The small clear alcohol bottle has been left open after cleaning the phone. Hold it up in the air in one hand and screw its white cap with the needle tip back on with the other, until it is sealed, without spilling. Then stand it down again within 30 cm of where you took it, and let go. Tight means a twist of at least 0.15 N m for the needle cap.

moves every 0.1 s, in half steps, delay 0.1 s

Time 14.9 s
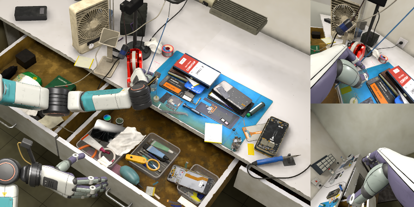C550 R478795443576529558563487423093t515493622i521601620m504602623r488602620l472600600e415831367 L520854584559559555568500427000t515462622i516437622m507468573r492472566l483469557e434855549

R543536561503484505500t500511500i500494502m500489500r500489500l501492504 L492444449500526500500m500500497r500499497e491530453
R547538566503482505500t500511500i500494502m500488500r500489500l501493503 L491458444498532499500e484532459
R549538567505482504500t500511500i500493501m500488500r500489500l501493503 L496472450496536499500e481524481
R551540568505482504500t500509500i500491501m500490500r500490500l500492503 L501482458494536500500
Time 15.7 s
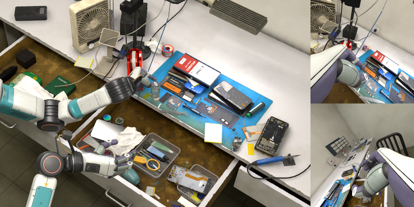C550 R498812472556531577581496442053t515514622i521583623m504581623r488582620l472584606e423838383 L521842564577561517528492404000t515463623i516437622m507468570r492471564l483469556e429863540

R551540570503482505500t500501500e521504545 L509492467490536499500
R551540570503482505500t500507499i500496500m500497500e520500547 L508492469490536499500
R551540570504482506500t500501500i500499500m500499500l500502500e521498549 L508494469487534500500
R551540568504482506500t499500500m500501500l500499500e521494551 L511494468487534500500
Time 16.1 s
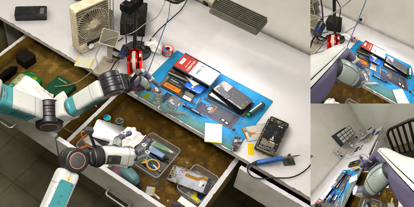C550 R509822488544531584589501454048t515516622i521579623m504579623r488581620l473582606e427839393 L524840556579561491502484401000t515463623i516437622m507468570r492471564l483469556e427865541

R551540568504482506500t500498500i500502500m500501500l500499500e522490554 L511494468490534499500
R551538570505482504500m500501500e525484557 L511494468490534499500
R551540570503484505500l500499500e526478561 L511494468487536500500
R547540573503486505500l500500501e523474569 L513494468487536500500
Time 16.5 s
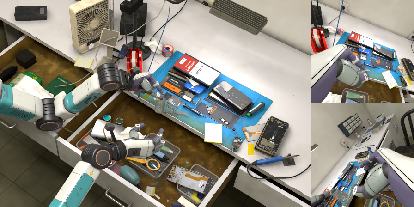C550 R519831504530530591594506467050t515515622i521580623m504580623r488581620l473582606e432837404 L526840547573559466476475406000t515463623i516437622m507468570r492471564l483469556e427865542

R540538575503490503500e525460570 L512494470490534499500
R532538576501494503500e525452571 L510494472490530499500
R527536572e519454576 L508494475492526499500
R520530566500500500500e510464577 L507496479494520500500
